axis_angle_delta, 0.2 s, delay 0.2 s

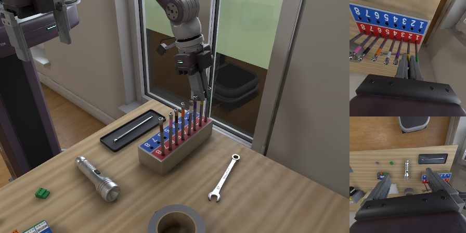R 434 -142 325, 0 0 -100, 0 100 0, 94. L 684 107 159, 31 -3 -95, 11 99 1, 9. Camera 993 -480 581, -45 66 -60, 83 56 0

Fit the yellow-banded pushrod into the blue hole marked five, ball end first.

right position: 0.0 0.0 0.0
left position: 0.1 0.0 1.1; gripper: 0.0
